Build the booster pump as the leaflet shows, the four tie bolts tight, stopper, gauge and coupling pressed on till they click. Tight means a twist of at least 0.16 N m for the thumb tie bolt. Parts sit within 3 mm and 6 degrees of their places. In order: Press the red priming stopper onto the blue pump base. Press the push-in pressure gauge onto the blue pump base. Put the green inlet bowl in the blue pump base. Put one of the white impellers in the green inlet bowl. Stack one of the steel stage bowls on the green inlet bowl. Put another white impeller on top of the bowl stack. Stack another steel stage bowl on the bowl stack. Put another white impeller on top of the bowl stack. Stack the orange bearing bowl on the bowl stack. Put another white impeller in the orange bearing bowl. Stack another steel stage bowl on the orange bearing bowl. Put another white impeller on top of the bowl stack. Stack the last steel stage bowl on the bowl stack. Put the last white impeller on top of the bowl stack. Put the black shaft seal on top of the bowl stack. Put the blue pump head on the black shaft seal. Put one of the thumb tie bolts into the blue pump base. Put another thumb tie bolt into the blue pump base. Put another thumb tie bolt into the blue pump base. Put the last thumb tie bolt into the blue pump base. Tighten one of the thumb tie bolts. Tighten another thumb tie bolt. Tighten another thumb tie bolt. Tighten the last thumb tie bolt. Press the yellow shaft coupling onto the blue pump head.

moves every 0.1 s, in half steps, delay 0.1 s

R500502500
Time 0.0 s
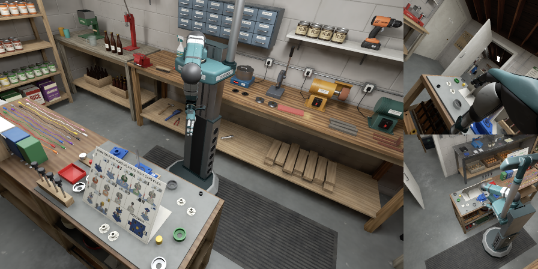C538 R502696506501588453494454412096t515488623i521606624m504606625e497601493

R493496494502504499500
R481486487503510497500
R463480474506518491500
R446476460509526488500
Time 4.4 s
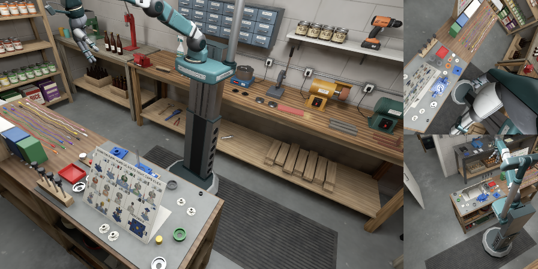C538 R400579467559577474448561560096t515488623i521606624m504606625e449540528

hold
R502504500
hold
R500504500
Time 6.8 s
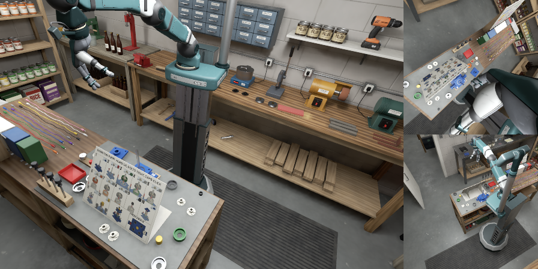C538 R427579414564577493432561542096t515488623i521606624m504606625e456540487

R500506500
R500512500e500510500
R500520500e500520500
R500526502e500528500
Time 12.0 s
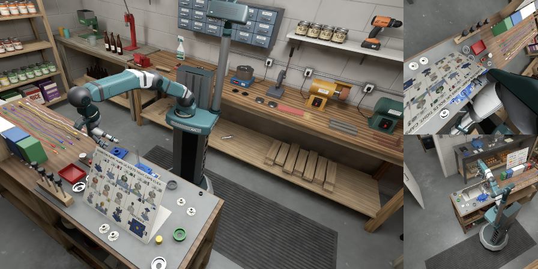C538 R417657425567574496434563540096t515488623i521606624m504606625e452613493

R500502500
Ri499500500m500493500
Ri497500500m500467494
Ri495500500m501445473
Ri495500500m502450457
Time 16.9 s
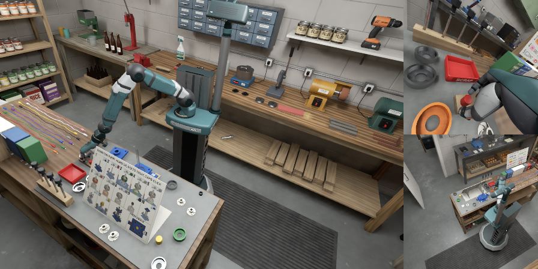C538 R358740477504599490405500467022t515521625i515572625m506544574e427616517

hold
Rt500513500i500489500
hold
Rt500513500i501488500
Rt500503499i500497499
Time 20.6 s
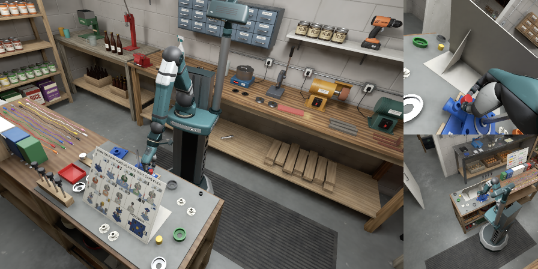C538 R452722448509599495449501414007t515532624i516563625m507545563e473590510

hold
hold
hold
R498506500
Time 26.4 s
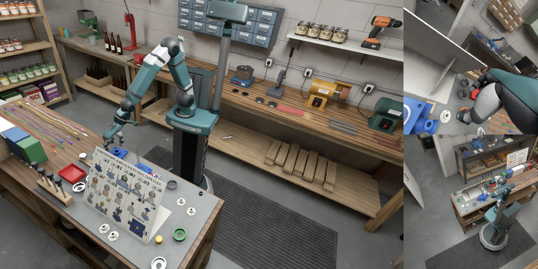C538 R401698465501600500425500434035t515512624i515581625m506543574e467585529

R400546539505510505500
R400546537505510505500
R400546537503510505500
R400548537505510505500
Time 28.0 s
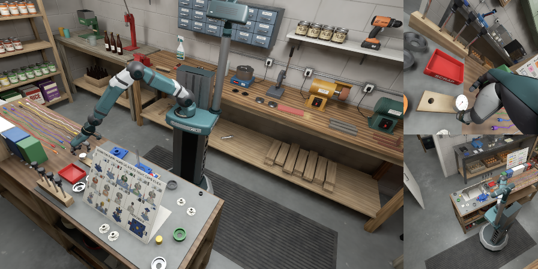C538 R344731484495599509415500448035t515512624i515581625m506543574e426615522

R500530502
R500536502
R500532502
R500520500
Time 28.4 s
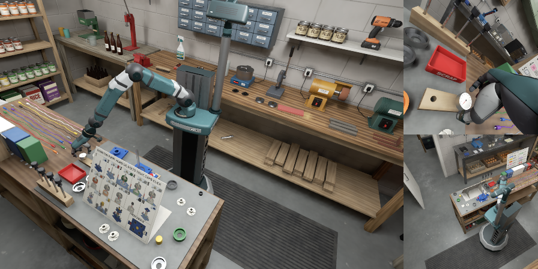C538 R344736485495599509415500448035t515512624i515581625m506543574e424618521

hold
R500502500
hold
Rt500508500i500494500
Rt500514500i500488500
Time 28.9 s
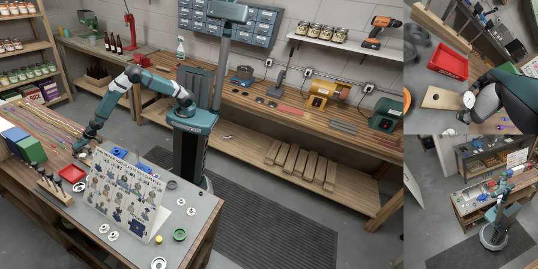C538 R344738485495599509415500448035t515513624i515581625m506543574e423620521

Ri500488500
Rt500511500i500489500
Rt500500499i500499500
Rt501504499i501495499m500500498
R500500500t501505498i501494498m500500497
R502480500t500508499i500492499m500500497
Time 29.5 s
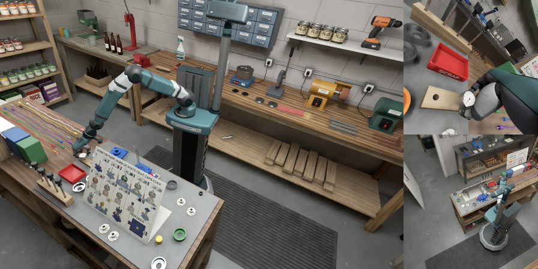C538 R344738485495599509415500448022t515522625i515573626m506543573e423620521

R511458499i500493499m500500497
R544454490500496500500m500500497
R577464482500492500500m500500497
R598478477500488500500m500500497
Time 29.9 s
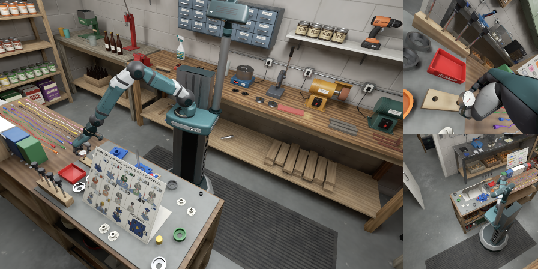C538 R348731484494599509415500447021t515522625i515572626m506543569e427614522

R605486475500486500500
R608488473500486498500m500501498
R610488474500484498500
R610488472500484498500
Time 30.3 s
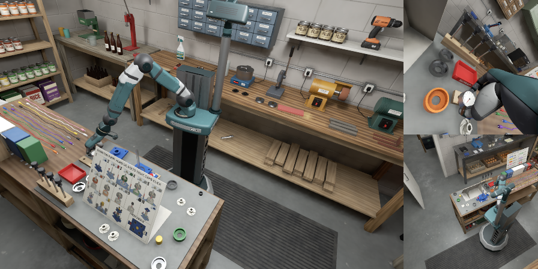C538 R369727479493599508421499439021t515522625i515572626m506544566e438603520

R610488472500482498500
R610490472500480498500
R612490472500480498500
R608488473500480500500
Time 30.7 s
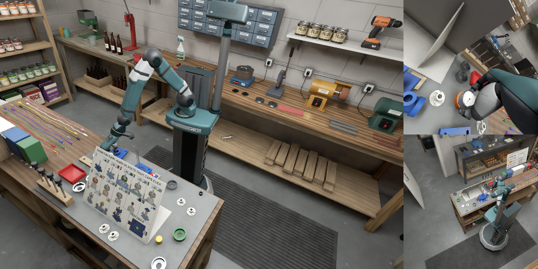C538 R392724474492599508429500429021t515522625i515572626m506544566e449596519

R601490474500480500500
R578500478500484498500
R551508484500490498500
R527508490
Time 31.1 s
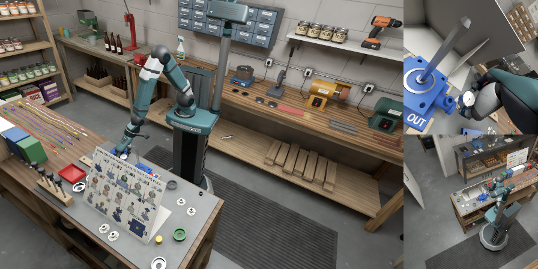C538 R412722470491599507439500420021t515522625i515572626m506544566e459591519

hold
hold
hold
R500502498500500500500
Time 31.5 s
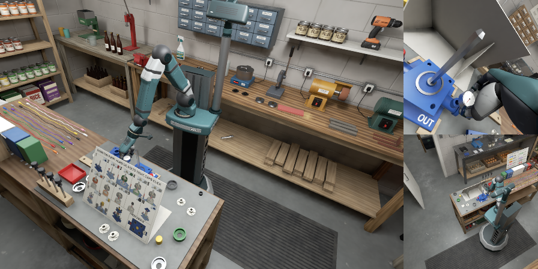C538 R415722469491599506441500419021t515522625i515572626m506544566e460591518

R500502498
hold
R500502498
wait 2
R500510500
R500518500
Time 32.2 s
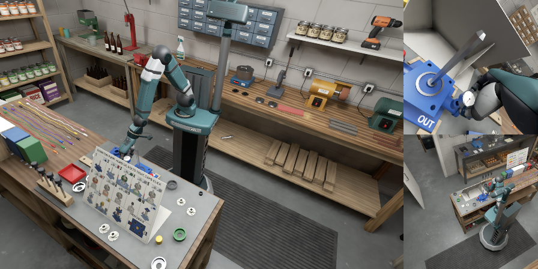C538 R415722469492599506441500419021t515522625i515572626m506544566e460591518

R500520500
R500516500500500500500
R500512500499504498500
R500506500497508495500
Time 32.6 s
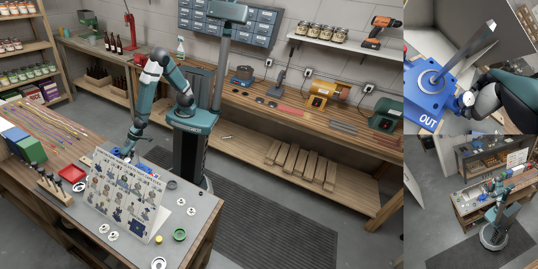C538 R416726469492599506441500419021t515522625i515572626m506544566e458593516

R498502500494514492500
R498502501490522489500
R497502503487526486500
R497502503485528486500
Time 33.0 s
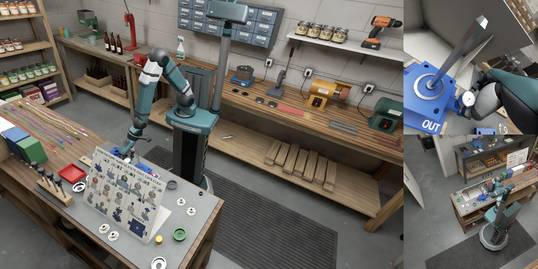C538 R415726469499600501431500427021t515522625i515572626m506544566e457593516

R497502503484528488500
R497502503484526488500
R499502504488522491500
R499504504491514494500
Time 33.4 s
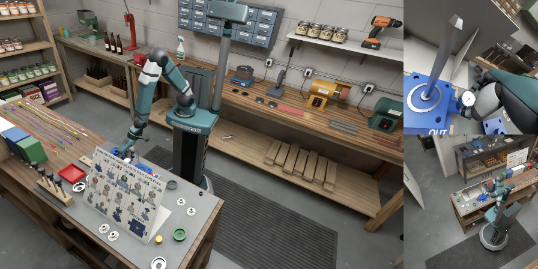C538 R415726469507599490418500443021t514522625i515572626m506544566e456593516

R500504502497508497500
R500502500
R500502500500500500500
hold
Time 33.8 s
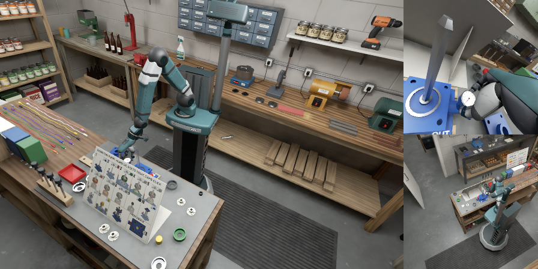C538 R415726469509599487415500447021t514522625i515572626m506544566e456593516

Rt501509498i502490498m500500499
Rt501516496i502484496
Rt502522494i503478494
R500506498m500500499
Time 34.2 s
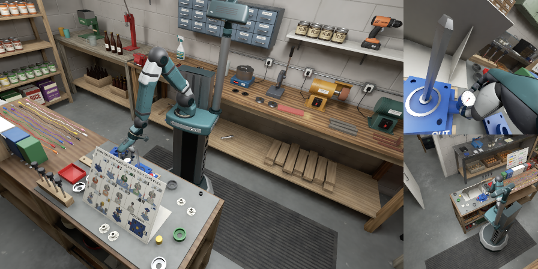C538 R415726469509599487415500447020t514523624i515571625m506544565e456593516

R500508498i503478494
R500510500m500501498
R500512500
R500512500
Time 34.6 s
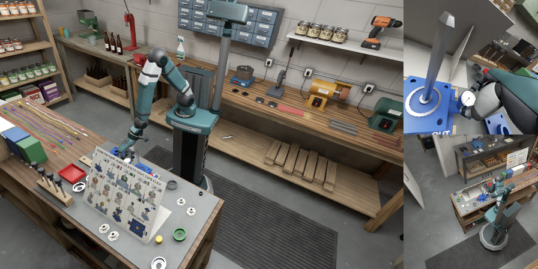C538 R415727469508599486415500447020t515523624i516571625m506545563e455594516

R498502500
R500502500
hold
hold
hold
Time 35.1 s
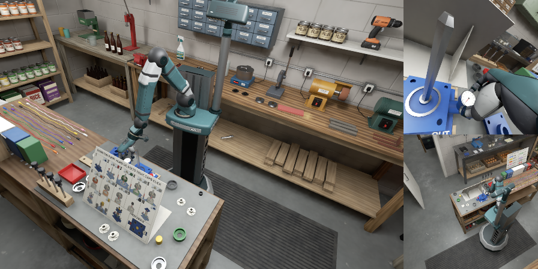C538 R415727469508599487415500447020t515523624i516571625m506545563e455594516

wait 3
R502502500
hold
hold
Rt501511498i501489498
Rt500499500i500499500
Rt500498500i500502500
Rt500496500i500504500
Rt500492500i500507500m500499503
Ri500507500m500499506
Ri500503500
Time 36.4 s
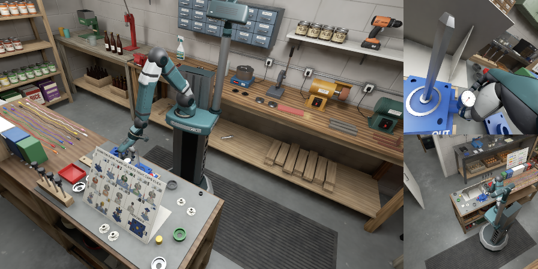C538 R415727469509599487415500447028t515518624i516576626m506545563e455594516

Rt501499500m500500506
R498494500m500500505
R498478500m500499505
R500468500
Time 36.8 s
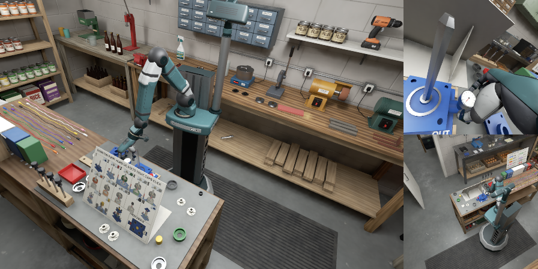C538 R415726469509599487415500447033t515514624i516580626m506544571e456593517

R502466500
R500476498
hold
R500500500
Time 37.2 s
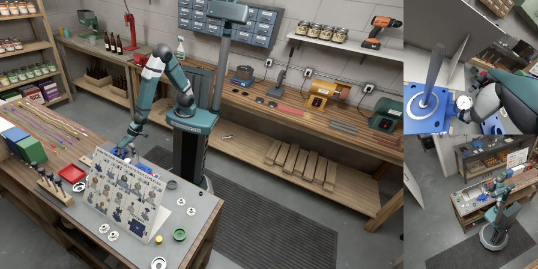C538 R415719469508599487415500447032t515514624i516579626m506543574e460590521

hold
hold
hold
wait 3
R500478502
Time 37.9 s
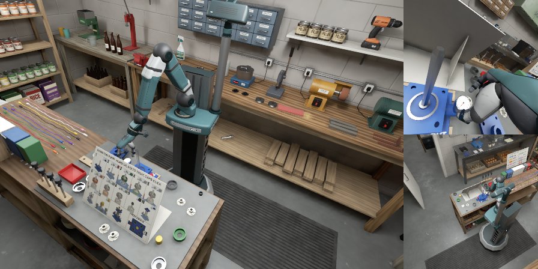C538 R415719469509599487415500447032t515514624i516579626m506543574e461589521

R500450500
R507422498500498500500
R516406496500496500500
R532400489502490500500
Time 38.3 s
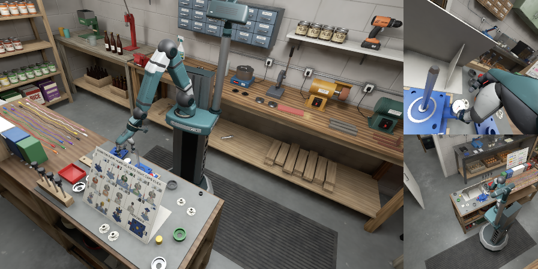C538 R416709469509599487416500446032t515514624i516579626m506543574e468585528

R548404483502484500500
R566416475502480500500
R579426470502476500500
R589436466504470501500
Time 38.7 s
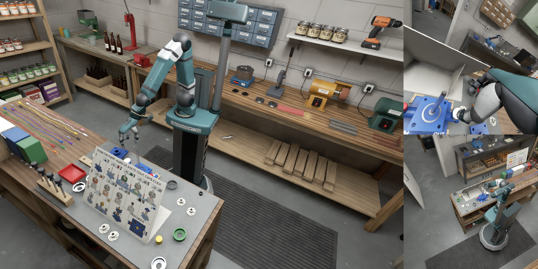C538 R425689466509599488422500438032t515514624i516579626m506543574e484580542

R594444463503468503500
R596448462502468500500
R591450465502470500500
R575460471502476500500
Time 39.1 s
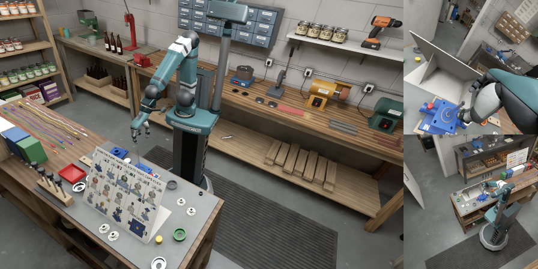C538 R443676460509599493437500422032t515514624i516579626m506543574e492579554

R557472477500482500500
R534488486
R516498494
hold
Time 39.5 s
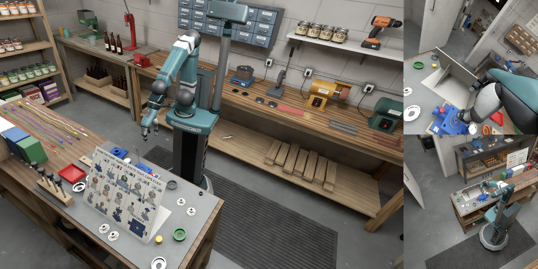C538 R454669456509599494448500415032t515514624i516579626m506543574e494580558

hold
hold
hold
B499500503
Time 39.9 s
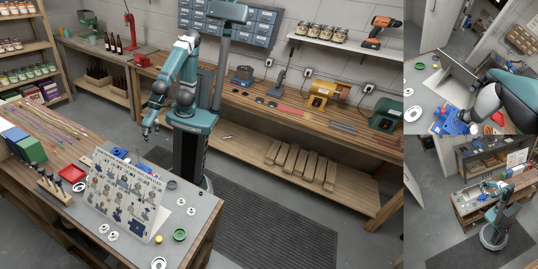C538 R455669456509599494448500415032t515514624i516579626m506543574e494580558

B497500511
R500502500 B493500522
B489500534
R502502500 B486499545
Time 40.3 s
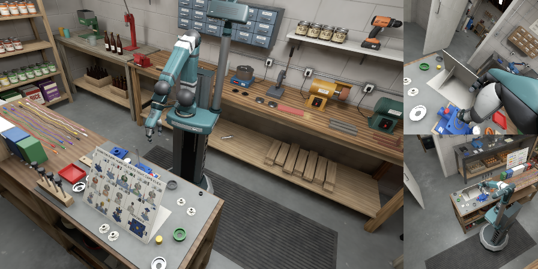C538 R460669456509599495452500413032t515514624i516579626m506543574e494580560

R502502500500498500500 B483499555
B480499563
B478499569
B476498574
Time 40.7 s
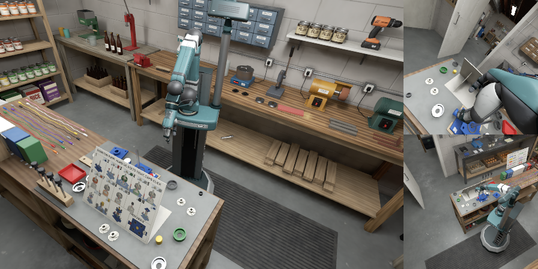C538 R482669459510599497468500405032t515514624i516579626m506543574e497580566

R500502500 B475498579
B475498579
B476498577
B476498576
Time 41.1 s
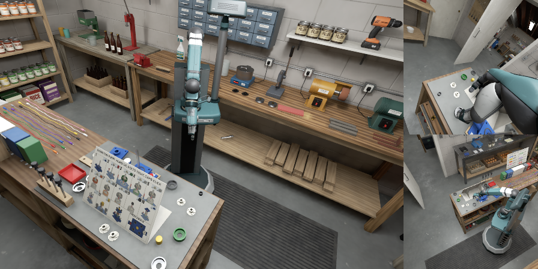C538 R509669469510599499491500400032t515514624i516579626m506543574e498580577

B477498572
B479499566
B481499558
B484499550
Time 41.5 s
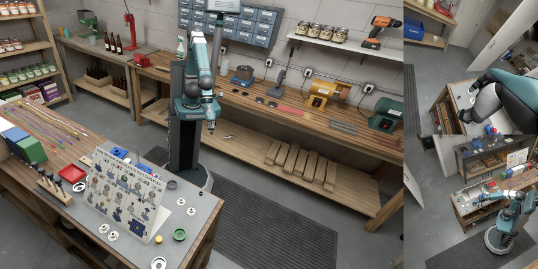C538 R530669483510599501511500401032t515514624i516579626m506543574e498580587

B488499541
B492499529
R499502498 B495500517
R497502497 B499500508
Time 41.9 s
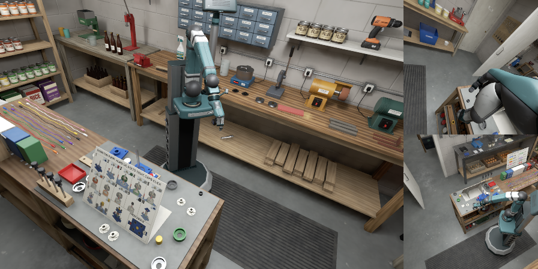C538 R540669492510599502522500402032t515514624i516579626m506543574e497580592

R499502498500500500500 B504500508
B509500516
B514500527
R502502500 B519500537
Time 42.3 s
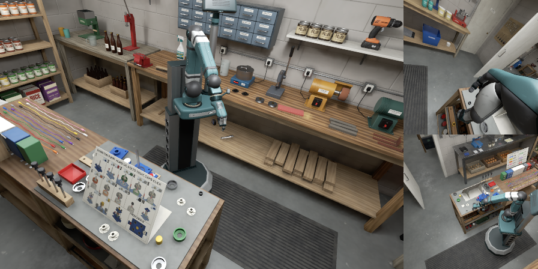C538 R544669491510599502525500403032t515514624i516579626m506543574e497580591

B523501545
B528501554
B532502561
R502504500 B535502568
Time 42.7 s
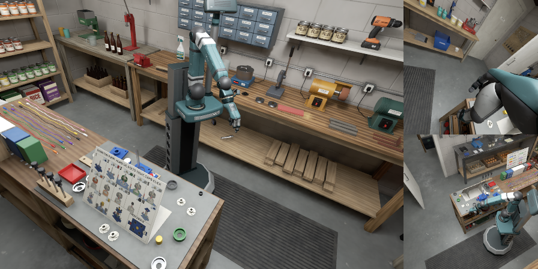C538 R562669490510599504538500407032t515514624i516579626m506543574e502580583

B538502573
B541503577
B543503582
B544504584
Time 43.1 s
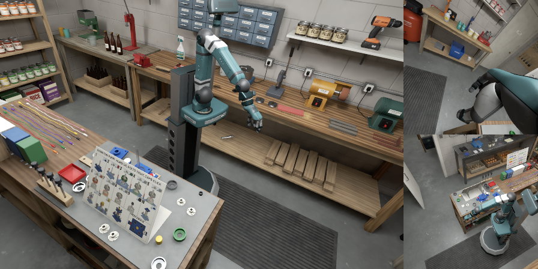C538 R592669493509599506557500418032t515514624i516579626m506543574e513580571

B545504585
B545504584
B545504582
B544504580
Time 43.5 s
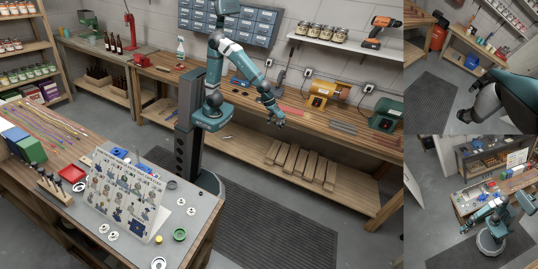C538 R624669504507599508575500434032t515514624i516579626m506543574e528580560

B542503576
B540503572
B537503567
B533503561
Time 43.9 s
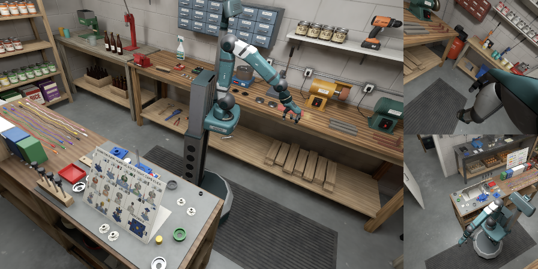C538 R651669520505599509588500453032t515514624i516579626m506543574e545580554

B529502553
B525502544
B521501536
R500502500 B516501528
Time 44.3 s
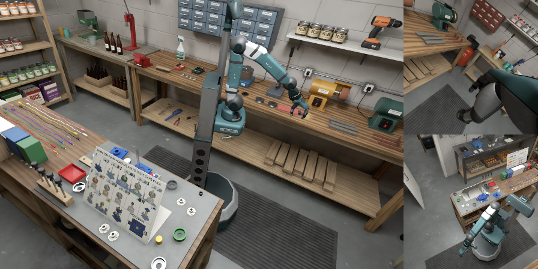C538 R667669535503599510594500467032t515514624i516579626m506543574e557580551

B510501519
R498500500 B505501511
R499500498 B503501502
R499502498 B505501496
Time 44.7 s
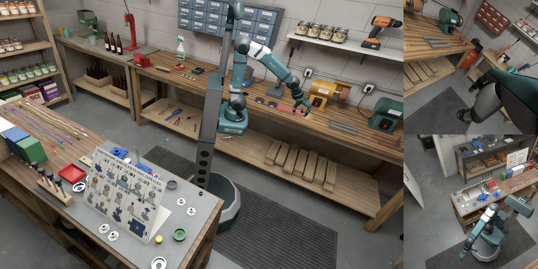C538 R671669539503599510596500471032t515514624i516579626m506543574e562580551

B509501489
B514501483
B520500476
B525500469
